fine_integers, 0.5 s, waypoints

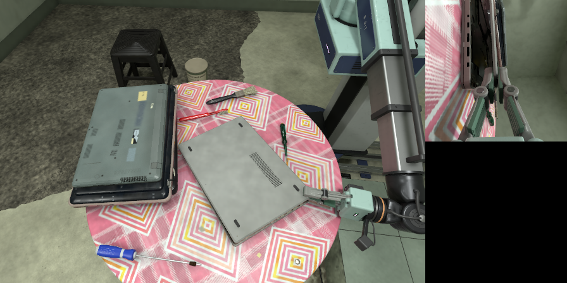R 257 641 45, 98 -18 -1, 0 -6 100, 4. Camera 457 890 620, 8 -56 -83, -99 -10 -3
25685,64139,4519,13368,10494,11182,399

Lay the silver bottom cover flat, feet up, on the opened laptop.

25694,64134,4526,13363,10468,11207,2599
